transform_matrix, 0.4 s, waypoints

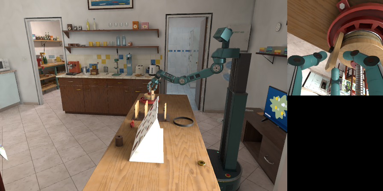R 728 -257 132, 48 -1 -88, 1 100 -1, 39, tips 0 -29 152, 24 14 153, -24 14 152. Base. Camera 503 1736 635, 15 -95 -28, -99 -15 0
matrix: -0.876 0.008 0.481 0.728 0.001 1.000 -0.014 -0.257 -0.481 -0.012 -0.876 0.132; gripper: 0.039; thumb: 0.000 -0.029 0.152; index: 0.024 0.014 0.153; middle: -0.024 0.014 0.152
base: 0.000 0.000 0.000

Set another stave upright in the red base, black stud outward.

matrix: -0.880 0.009 0.476 0.710 0.012 1.000 0.004 -0.248 -0.476 0.009 -0.880 0.190; gripper: 0.044; thumb: 0.000 -0.030 0.152; index: 0.026 0.015 0.153; middle: -0.026 0.015 0.152
